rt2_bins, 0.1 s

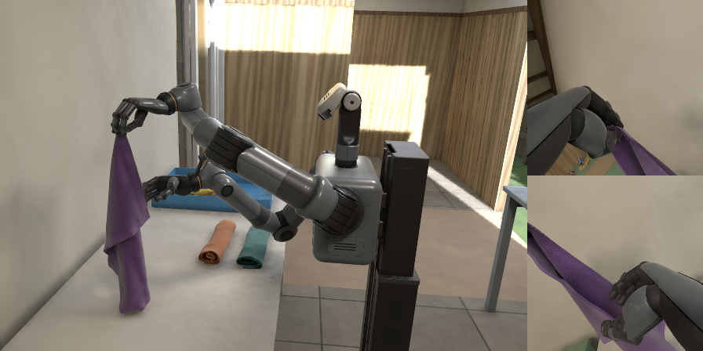R 609 37 1131, 28 94 -21, 96 -28 0, 34, tips 17 21 123, 26 72 125, 6 73 125, -15 73 121. L 661 98 1335, 41 50 -77, -50 -58 -64, 0, tips 17 -46 120, 25 -58 124, 6 -59 125, -13 -52 121. Base. Camera 157 1263 1605, 9 -95 -30, -99 -11 3

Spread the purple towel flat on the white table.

0 129 131 127 128 128 128 163 128 128 128 128 128 128 128 128 128 128 128 128 128 128 128 128 128 128 255 128 128 128 128 128 128 128 128 128 128 128 128 128 128 128
